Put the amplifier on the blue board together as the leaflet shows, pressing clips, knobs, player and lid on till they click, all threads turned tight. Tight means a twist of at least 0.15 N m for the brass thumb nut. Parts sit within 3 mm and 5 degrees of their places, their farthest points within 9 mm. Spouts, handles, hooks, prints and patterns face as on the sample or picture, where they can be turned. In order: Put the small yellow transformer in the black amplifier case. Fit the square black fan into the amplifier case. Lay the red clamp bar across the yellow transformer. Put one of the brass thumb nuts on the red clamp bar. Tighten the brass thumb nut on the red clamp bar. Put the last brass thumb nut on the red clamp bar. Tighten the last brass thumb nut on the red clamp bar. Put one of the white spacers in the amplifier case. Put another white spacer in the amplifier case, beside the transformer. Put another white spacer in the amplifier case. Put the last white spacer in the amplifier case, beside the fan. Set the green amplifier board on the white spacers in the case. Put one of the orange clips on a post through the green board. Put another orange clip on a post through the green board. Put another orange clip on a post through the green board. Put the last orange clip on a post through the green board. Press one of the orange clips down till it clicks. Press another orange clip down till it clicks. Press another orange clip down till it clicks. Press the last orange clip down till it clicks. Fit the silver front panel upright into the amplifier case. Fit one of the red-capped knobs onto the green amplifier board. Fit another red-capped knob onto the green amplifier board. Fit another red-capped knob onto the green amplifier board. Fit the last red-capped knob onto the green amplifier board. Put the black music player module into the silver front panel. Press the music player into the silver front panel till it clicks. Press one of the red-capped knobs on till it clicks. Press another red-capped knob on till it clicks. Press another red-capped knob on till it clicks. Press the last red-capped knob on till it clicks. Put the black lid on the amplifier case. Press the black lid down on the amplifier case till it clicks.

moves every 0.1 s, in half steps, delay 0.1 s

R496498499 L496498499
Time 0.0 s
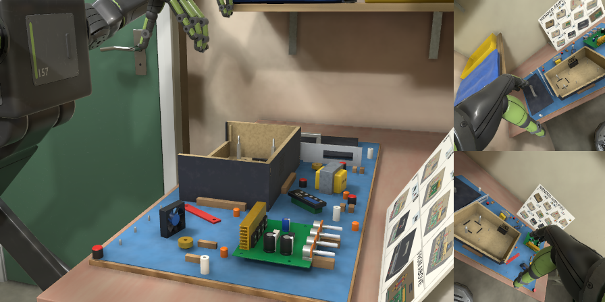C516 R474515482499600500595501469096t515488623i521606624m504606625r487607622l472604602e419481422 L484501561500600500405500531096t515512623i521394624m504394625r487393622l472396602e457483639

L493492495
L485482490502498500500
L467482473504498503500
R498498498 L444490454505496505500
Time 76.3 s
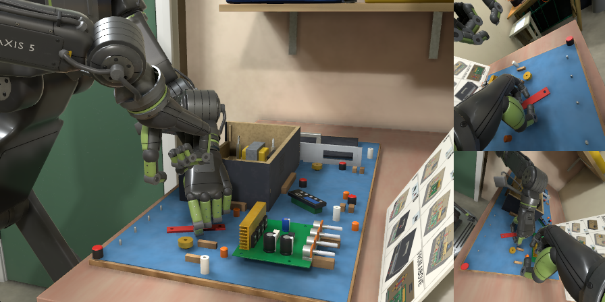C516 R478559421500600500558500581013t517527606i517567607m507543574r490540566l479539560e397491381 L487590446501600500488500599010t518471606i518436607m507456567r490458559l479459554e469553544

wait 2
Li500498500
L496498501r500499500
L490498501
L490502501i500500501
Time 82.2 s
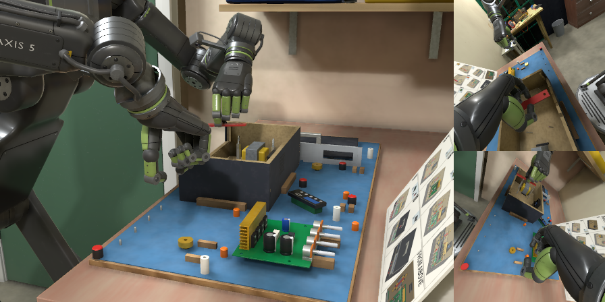C516 R478559421500600500558500581013t517527606i517567607m507543574r490540566l479539560e397491381 L499558507492600497521504598005t518468607i519440608m507455563r490457557l478458551e481538594

L541514579507512505500
L537520566508510503500
L538522548506510501500
L540522534504508501500
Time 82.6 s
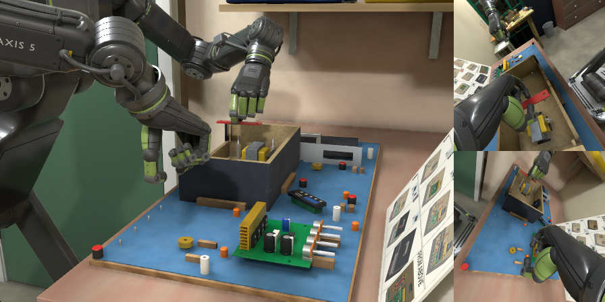C516 R478559421500600500558500581013t517527606i517567607m507543574r490540566l479539560e397491381 L508562522489599503529501596005t518468607i519440608m507455563r490457557l478458551e480534601

L541522524502506500500
L538524517500504500500
L525522510498502500500
L512518504498502498500
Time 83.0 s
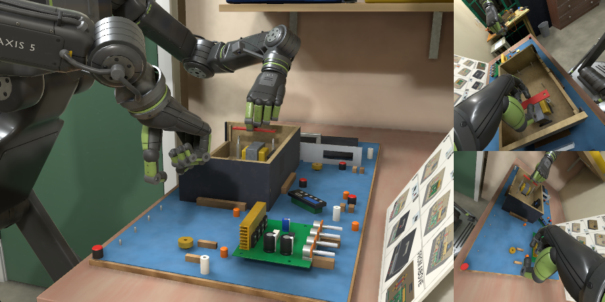C516 R478559421500600500558500581013t517527606i517567607m507543574r490540566l479539560e397491381 L516567525488599503532501595005t518468607i519440608m507455563r490457557l478458551e482534599

L502510502
hold
hold
hold
hold
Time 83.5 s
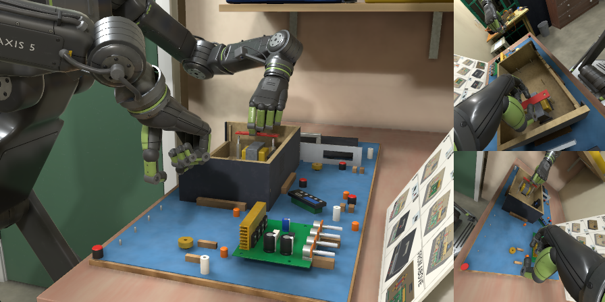C516 R478559421500600500558500581013t517527606i517567607m507543574r490540566l479539560e397491381 L516569526489599503533501595005t518468607i519440608m507455563r490457557l478458551e481535599

hold
L498496500
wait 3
L498500500
hold
L496504501
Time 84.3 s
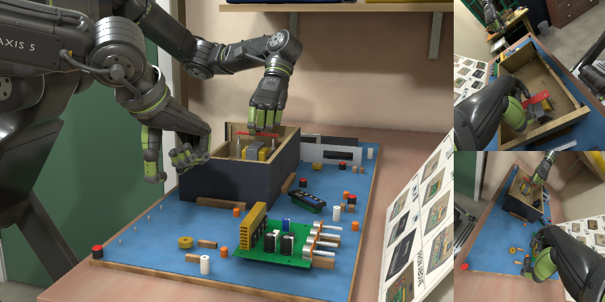C516 R478559421500600500558500581013t517527606i517567607m507543574r490540566l479539560e397491381 L516569525489599503533501595005t518468607i519440608m507455563r490457557l478458551e481535599

L496506501
L496508501
L498510502
L498510502
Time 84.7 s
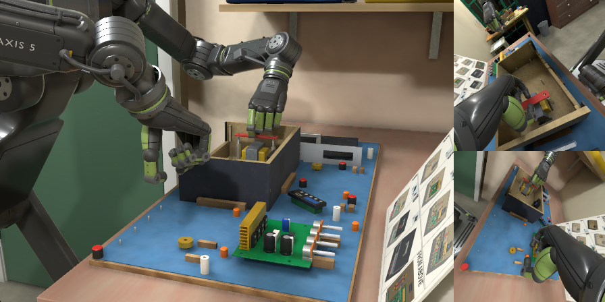C516 R478559421500600500558500581013t517527606i517567607m507543574r490540566l479539560e397491381 L515571525489599503533501594005t518468607i519440608m507455563r490457557l478458551e481535599

L498506502
hold
L500500500
hold
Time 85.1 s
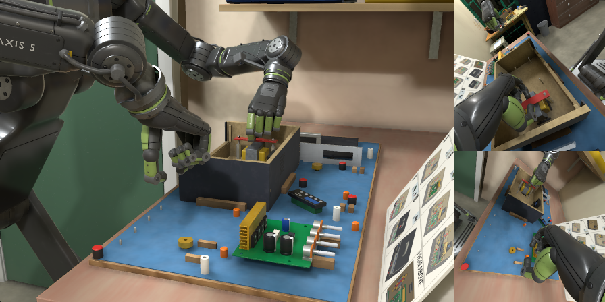C516 R478559421500600500558500581013t517527606i517567607m507543574r490540566l479539560e397491381 L515572525489599503533501595005t518468607i519440608m507455563r490457557l478458551e480536599

hold
L498502502
L498506502
L500510502
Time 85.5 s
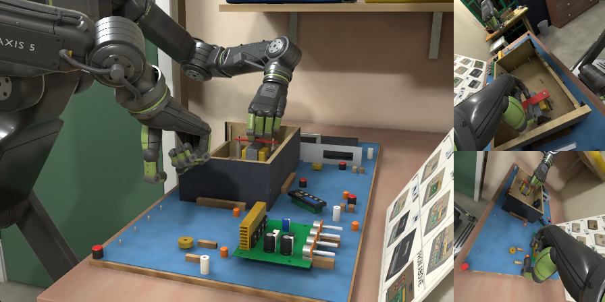C516 R478559421500600500558500581013t517527606i517567607m507543574r490540566l479539560e397491381 L515573525489599503533501595005t518468607i519440608m507455563r490457557l478458551e480536599

L500508502
L498504502
hold
hold
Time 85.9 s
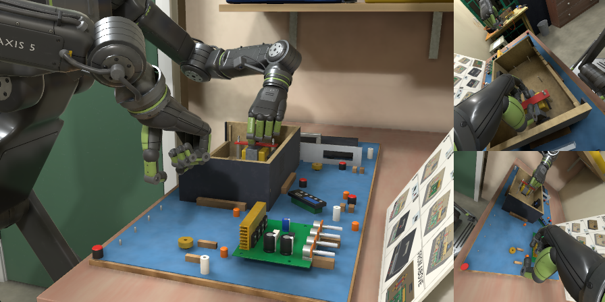C516 R478559421500600500558500581013t517527606i517567607m507543574r490540566l479539560e397491381 L515575525489599503533501595005t518468607i519440608m507455563r490457557l478458551e480536599

hold
Lt501497498i500503498
Lt501500500i500501500
Lt500502500i500498500
Lt500504500i500495500
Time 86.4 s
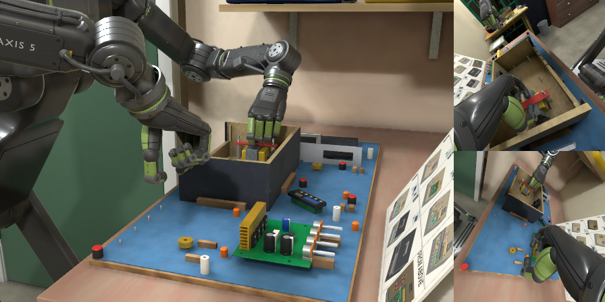C516 R478559421500600500558500581013t517527606i517567607m507543574r490540566l479539560e397491381 L515575525489599503533501595006t519468607i519440608m507455563r490457557l478458551e480536599

Lt499504500i499494500m500501502r500501501l500501501
Lm500501505r500502504l500500503
Lm500500506l500501504
Lm500500506l501503504
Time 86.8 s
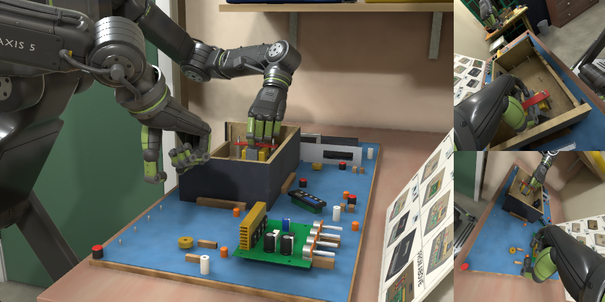C516 R478559421500600500558500581013t517527606i517567607m507543574r490540566l479539560e397491381 L515575525489599503533501595012t518472607i518434608m507456567r490459559l478458553e480536599

L500494500m499500505r500502503l501502504
L498486498m499501504r500502503l501501503
L500480488500498500500t500499499r500500502
L502478474500496500500r500500502l500500502
